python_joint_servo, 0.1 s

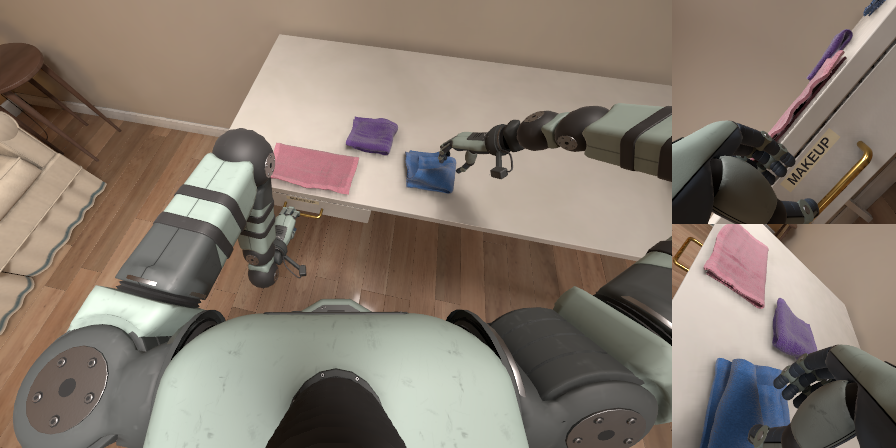R joints 134 52 16 99 10 -21 -84, 518 -308 924, 0 1 -100, 70 71 1, 37, tips 13 15 104, 18 64 105, 3 64 105, -10 64 102. L joints 91 -14 -2 121 -7 102 -5, 414 122 782, 55 -11 -82, -81 17 -57, 34, tips 13 -16 104, 17 -63 105, 3 -63 106, -11 -63 103. Torso joints 736. Base. Head 0 66. Camera 114 -2 1445, 41 0 -91, 0 -100 0
right.servo_j([2.334, 0.903, 0.274, 1.722, 0.170, -0.363, -1.462])
right.gripper.move(0.037)
right.move_thumb(0.013, 0.015, 0.104)
right.move_index(0.018, 0.064, 0.105)
right.move_middle(0.003, 0.064, 0.105)
right.move_ring(-0.010, 0.064, 0.102)
left.servo_j([1.580, -0.243, -0.029, 2.106, -0.118, 1.777, -0.081])
left.gripper.move(0.034)
left.move_thumb(0.013, -0.016, 0.104)
left.move_index(0.017, -0.063, 0.105)
left.move_middle(0.003, -0.063, 0.106)
left.move_ring(-0.011, -0.063, 0.103)
torso.move(0.736)
base.move(0.000, 0.000, 0.000)
head.move(-0.001, 1.150)

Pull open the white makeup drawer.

right.servo_j([2.333, 0.903, 0.275, 1.721, 0.170, -0.363, -1.462])
left.servo_j([1.581, -0.240, -0.028, 2.088, -0.119, 1.756, -0.085])
left.gripper.move(0.033)
left.move_thumb(0.013, -0.017, 0.104)
left.move_index(0.017, -0.062, 0.106)
left.move_middle(0.003, -0.062, 0.105)
left.move_ring(-0.011, -0.061, 0.103)
